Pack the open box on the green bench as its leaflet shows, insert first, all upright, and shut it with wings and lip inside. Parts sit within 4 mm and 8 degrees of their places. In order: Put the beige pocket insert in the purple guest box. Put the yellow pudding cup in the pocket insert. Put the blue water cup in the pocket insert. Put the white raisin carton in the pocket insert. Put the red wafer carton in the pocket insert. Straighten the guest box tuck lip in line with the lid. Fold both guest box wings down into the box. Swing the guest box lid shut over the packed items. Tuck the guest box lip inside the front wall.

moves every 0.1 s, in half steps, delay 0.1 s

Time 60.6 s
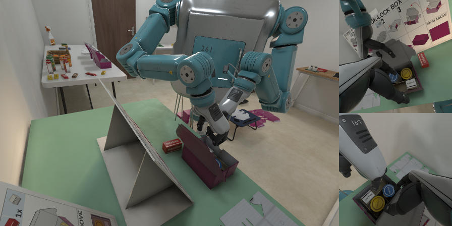C531 R538571352500592540568530433032t515514625i515579625m506543574e471530399 L551572373505597522561479576049t515497626i515410627m506456573e620559404

L435556557504518499500t500497500i500502500e490496488
L428554552502518500500t500485500i500515500m500500497e482492479
L420546539494522503500t501471499i501529499e468494480
L415538522485526505500t500510498i500489498m500500501e455496486
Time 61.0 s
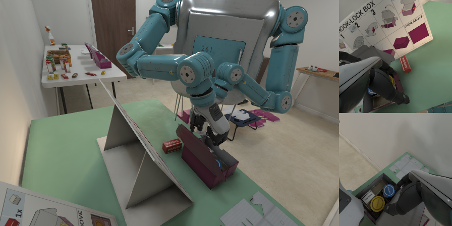C531 R538571352500592540568530433032t515514625i515579625m506543574e471530399 L536584385509597524571477566038t515490627i515418628m506456572e617559401

L413518492471530507500
L418500464461530509500m500500503
L435504457465524509500
L452520462473518507500
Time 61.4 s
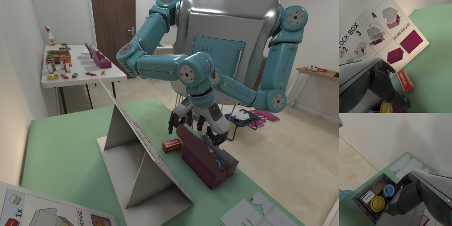C531 R538572352500592540568530433032t515514625i515579625m506543574e471530399 L519588382508600501585493553058t515503625i515403626m506456574e607557397

L473534476482510503500
L492540489492504501500
L499530496
hold
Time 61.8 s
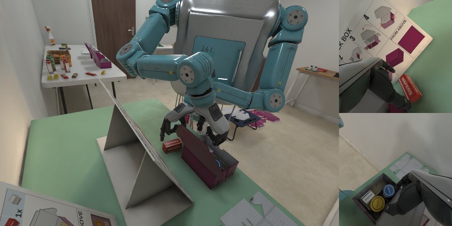C531 R538572352500592540568530433032t515514625i515579625m506543574e471530399 L514595377506599490588499548060t515504624i515402626m506456574e604556396

hold
hold
hold
L500514500500502502500
L500530500
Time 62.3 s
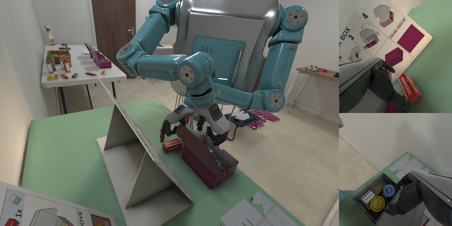C531 R538572352500592540568530433032t515514625i515579625m506543574e471530399 L514596377505599490588500548060t515504624i515402626m506456574e605556396

L500534500500502502500
L500526500
L502520500
L500516500
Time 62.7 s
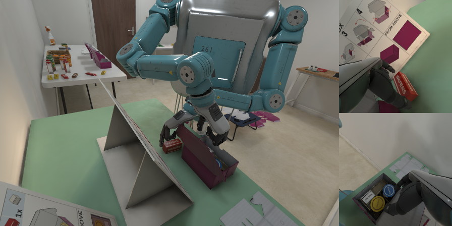C531 R538572352500592540568530433032t515514625i515579625m506543574e471530399 L514602377504599490589501546060t515504624i515402626m506456574e606557398

hold
hold
L500500500
Lt500494500i500505500
Lt500489500i500511500
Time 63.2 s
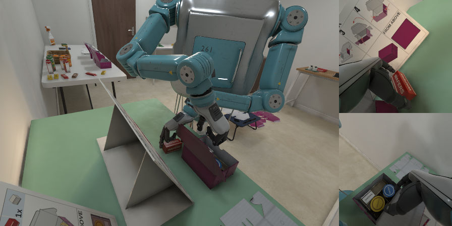C531 R538572352500592540568530433032t515514625i515579625m506543574e471530399 L514604377504599490589501546059t515504624i515402626m506456574e606557398

Lt500497500i500503500
Lt499500500i500499500
Lt500497500i500502500
Lt500492500i500508500m500500497
hold
Lt500493500i500507500m500500497
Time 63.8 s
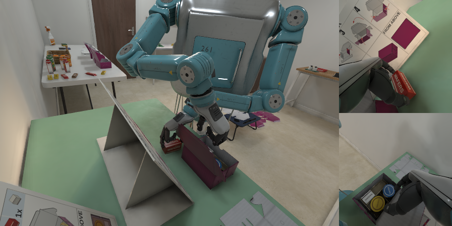C531 R538572352500592540568530433032t515514625i515579625m506543574e471530399 L514604377504599490589501546048t515496624i515410626m506456573e606557398

Lm500500497
Lm500500497
Lm500500497
hold
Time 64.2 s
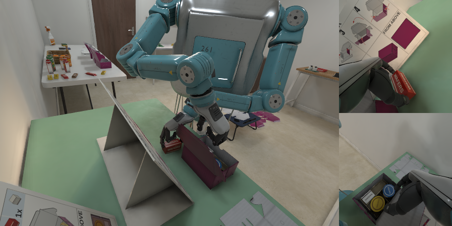C531 R538572352500592540568530433032t515514625i515579625m506543574e471530399 L514604377504599490589501546047t515496624i515410625m506456568e606557398

Lm500500497
L500494500
L500482500
L500466500500508500500
L503454504500522498500
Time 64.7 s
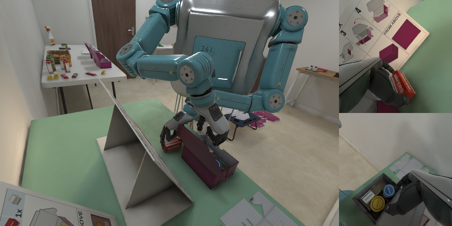C531 R538572352500592540568530433032t515514625i515579625m506543574e471530399 L514602377504599490589501546047t515496624i515410625m506456565e606557398

L515442516498538498500e528478452
L535434536496552501500
L554436539496560501500
L566440524496562501500
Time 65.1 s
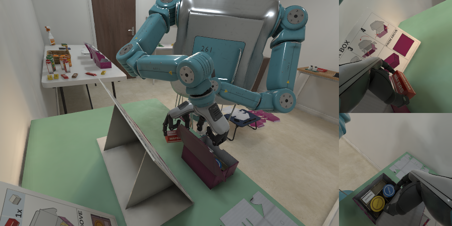C531 R538572352500592540568529433032t515514625i515579625m506543574e471530399 L517590381501599487598501522047t515496624i515410625m506456565e612553389

L573448497495562497500
L579454465497560492500
L579464443498558490500
L579476434500556490500
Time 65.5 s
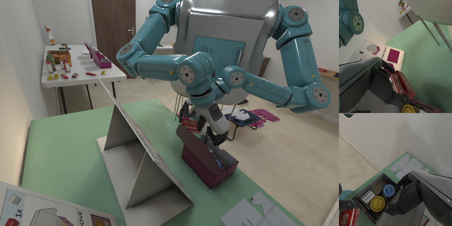C531 R538572352500592540568529433032t515514625i515579625m506543574e471530399 L532579380497599484597499477047t515496624i515411625m506456565e627541376

L577488433502554491500
L575498431502552491500
L570508436502550491500
L559518446501548492500
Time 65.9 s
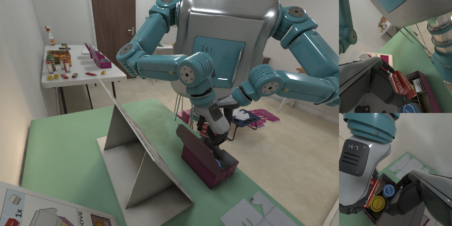C531 R538572352500592540568529433032t515514625i515579625m506543574e471530399 L549576366497599485580494440047t515496624i515411625m506456565e637528369

L540530462499542494500
L519538482499532496500
L505534495499520496500
L500518500500510498500
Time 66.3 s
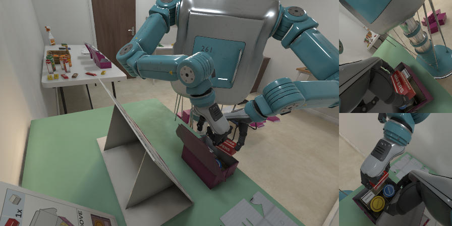C531 R538572352500592540568530433032t515514625i515579625m506543574e471530399 L558582358496599486558491419047t515496624i515411625m506456565e637526367

hold
hold
L500506500498500498500
L502512500
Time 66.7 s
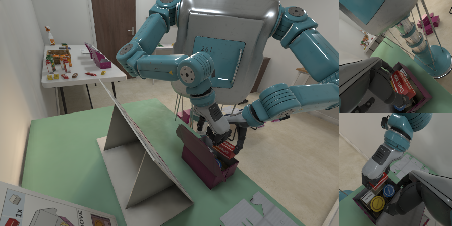C531 R538572352500592540568530433032t515514625i515579625m506543574e471530399 L558584358496599486554491417047t515496624i515411625m506456565e635526367

L502522500
L502532498
L500538498
L502538500
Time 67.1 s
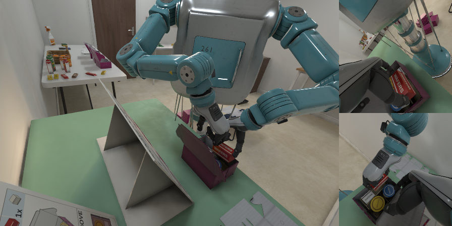C531 R538572352500592540568530433032t515514625i515579625m506543574e471530399 L558589358497599486554490417047t515496624i515411625m506456565e634528368

L502534500t499493500m500499499
L500528498
L495520497
L493512495
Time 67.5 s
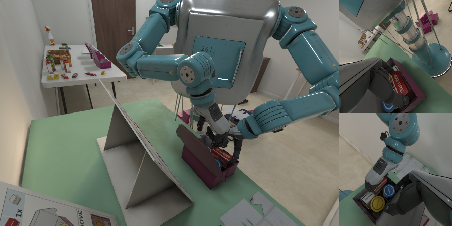C531 R538572352500592540568530433032t515514625i515579625m506543574e471530399 L558596358497599486554490417048t514496624i515410625m506455565e633531369

L495512497
L500512498
L502508500
L502504502
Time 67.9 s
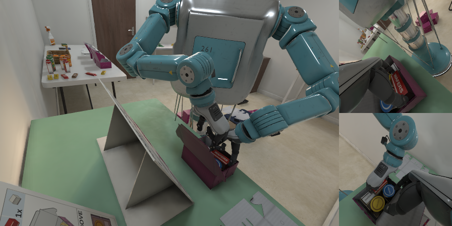C531 R538572352500592540568530433032t515514625i515579625m506543574e471530399 L557599357497599486554490417048t514495624i515410625m506455564e631532370

hold
L500504500
L500504500
hold
hold
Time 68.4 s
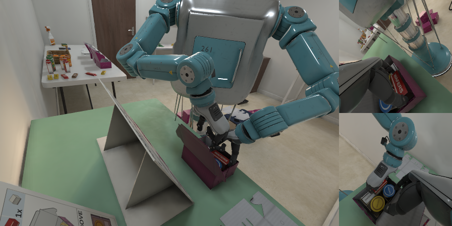C531 R538572352500592540568530433032t515514625i515579625m506543574e471530399 L558599357496599486554490417048t514496624i515410625m506455564e631532370

L500500500
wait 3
Lt501496500i501504500
Lt500499500i500501500
Lt500501500i500499500
Lt500502500i500499500
Lt500503500i500498500
Li500498500
Lt500503500
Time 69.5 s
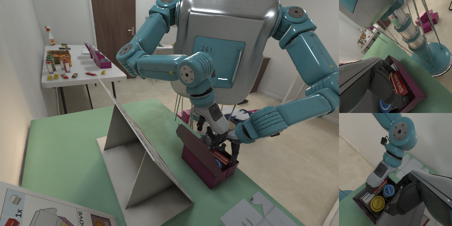C531 R538572352500592540568530433032t515514625i515579625m506543574e471530399 L557599357497599486554490417050t514497624i515408625m506455564e631532370

Li500498500
Lt500504500
hold
hold
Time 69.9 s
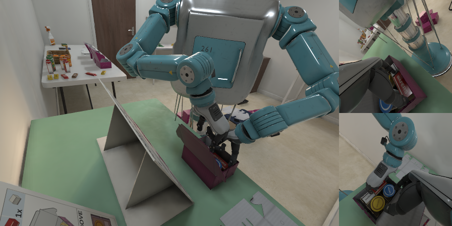C531 R538572352500592540568530433032t515514625i515579625m506543574e471530399 L557599357497599486554490417052t514498624i515406625m506455564e631532370

Lt500503499
hold
L500498500
L500490500
L502476502i500501500
L503462504t500502500
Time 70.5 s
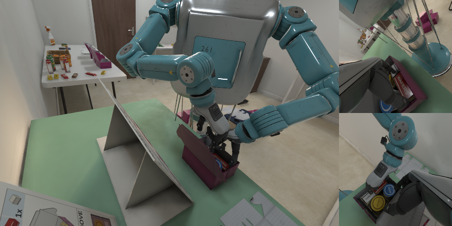C531 R538572352500592540568530433032t515514625i515579625m506543574e471530399 L557598357497599486554490417054t514500624i515406625m506455564e632532370

R499498504498498500500 L501454504500498500500
R493494516491496504500 L500450502t501499500m500501504
R485490529481492508500 L502450500502492500500m500501507
R477486543472486511500 L509452492502482500500t501498500m500501507
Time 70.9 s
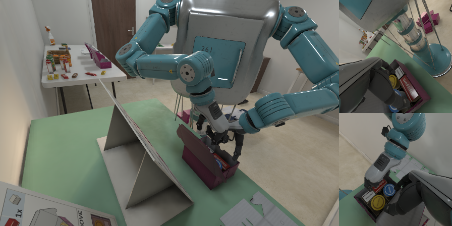C531 R537571353498593537569528433032t515514625i515579625m506543574e469530400 L558589358497599485555489417055t514501624i515407625m506456565e634529368

R476484547468482512500 L514460487502476498500m500500505
R479488540474486511500 L516474485502476498500m500500503
R486492525483490507500 L512486488502480500500
R494496511 L507494493i500501500m500500501
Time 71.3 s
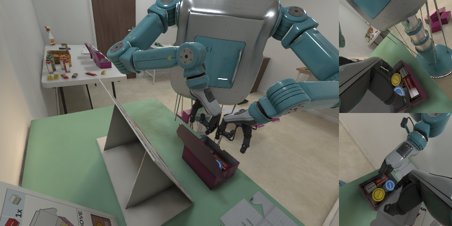C531 R532568362488598516573520435032t515514625i515579625m506543574e460531406 L560580356500599486567490426052t515499624i515407625m506457573e639525368

L504498497500496500500
hold
hold
L500502500 B500501498
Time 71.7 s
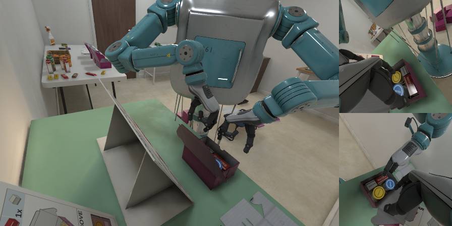C531 R531568363486598513575519436032t515514625i515579625m506543574e458531407 L561580355501599486571490430052t515499624i515407625m506457574e641525368

B498505491
B496511480
B493518468
B491525456
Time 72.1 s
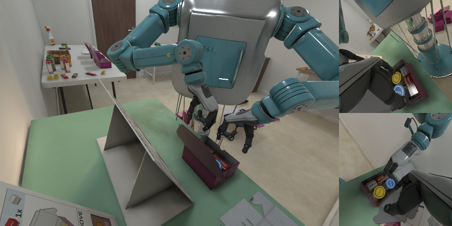C531 R531568364487598513572519433032t515514625i515579625m506543574e460531410 L560580355500599486568490427052t515499624i515407625m506457574e640525366

B490530446
B489535439
B488538433
B487541428
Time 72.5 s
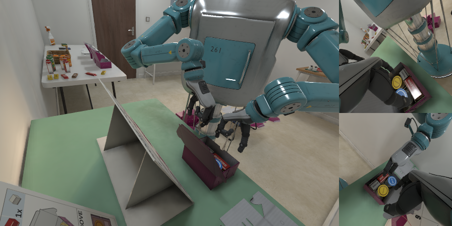C531 R531568371489598515559519422032t515514625i515579625m506543574e467531427 L558580357498599487554490416052t515499624i515407625m506457574e639525355

B487542425
B487542425
B487541427
B488540430
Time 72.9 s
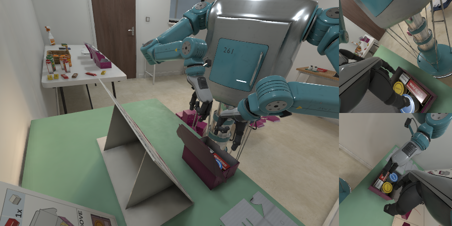C531 R532568380493598517540519410032t515514625i515579625m506543574e483531449 L556580360495599487533490406052t515499624i515407625m506457574e634525340

B489537435
B489532443
B491527452
B493521461
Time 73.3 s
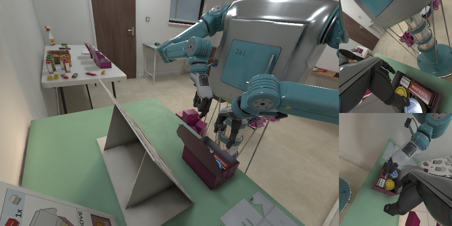C531 R535568387496598519522519404032t515514625i515579625m506543574e501531464 L555580362492599489515490402052t515499624i515407625m506457574e627525327

B495515472
B497508485
hold
hold
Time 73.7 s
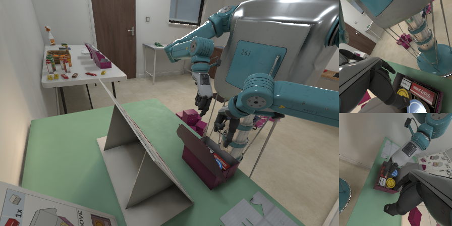C531 R537568389498598519515519403032t515514625i515579625m506543574e510531470 L554580363492599489508490401052t515499624i515407625m506457574e623525322

R498500500
hold
hold
hold
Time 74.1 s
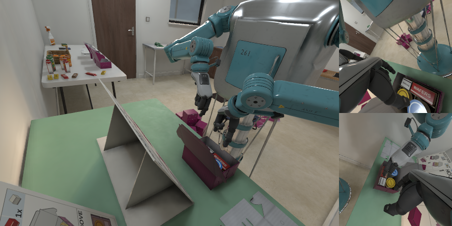C531 R536568389498598519515519403032t515514625i515579625m506543574e510531470 L554580364492599489508490401052t515499624i515407625m506457574e623525322

hold
L495494495502488498500t500493500i500506500
L489484486504476497500t500487500i500512500
L481476477503462495500t500486500i500513500
L477470474503450493500t500487500i500513500
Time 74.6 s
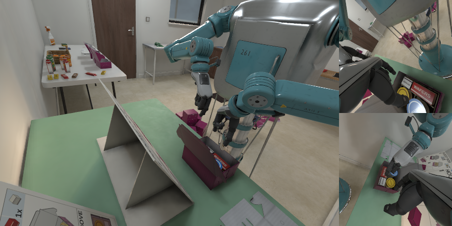C531 R536568389498598519515519403032t515514625i515579625m506543574e510531470 L553578362494599490516491402043t515493624i515414625m506457574e623525322

L472466471503444493500t500489500i500512500
L470464469505442493500t500491500i500512500
L470462469504442491500t500492500i500510500
L470464471504442491500t500492500i500505500
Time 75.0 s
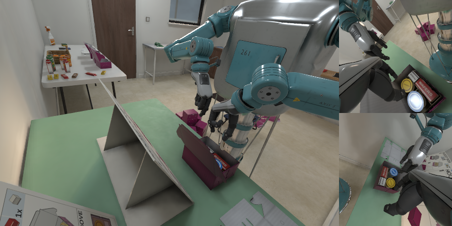C531 R536568389498598519515519403032t515514625i515579625m506543574e510531470 L547571356503600492553491416020t515478624i515430625m506457574e625522320

L469464473504442491500t500501500i500501500
L467464474506442491500t501498500i501506499m500500499
L465464474506442489500t500498500i500502500m500500501
L464466472506442489500i500502500m500499500
